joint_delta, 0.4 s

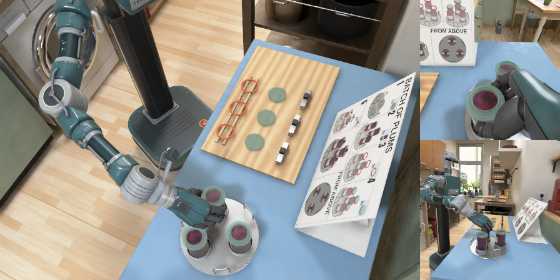R joints 68 44 -69 53 110 -48 -4, 717 -242 100, -5 55 -83, 99 10 1, 48, tips 15 13 125, 20 78 125, 4 76 125, -12 70 121, -28 72 109. Torso joints 659. Camera 1069 -418 1052, -45 26 -85, 63 77 -10

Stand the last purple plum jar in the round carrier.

R475487512477507510470485t502523496i500486498m501491498r500500500l500500500
